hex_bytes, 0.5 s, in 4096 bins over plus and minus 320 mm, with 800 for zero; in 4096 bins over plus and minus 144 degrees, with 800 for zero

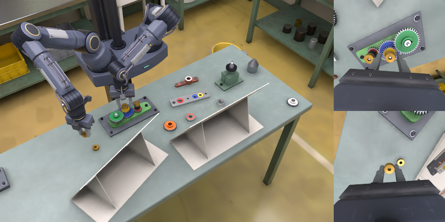R -404 1156 886, 0 100 0, 96 0 -30, 29. L -236 1158 1056, 0 100 0, -100 0 -9, 45. Base. Camera 2091, -2 75 66, 100 3 0

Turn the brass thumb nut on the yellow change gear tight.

800800800800800800FFF8028048007FE7FB49C974800800800
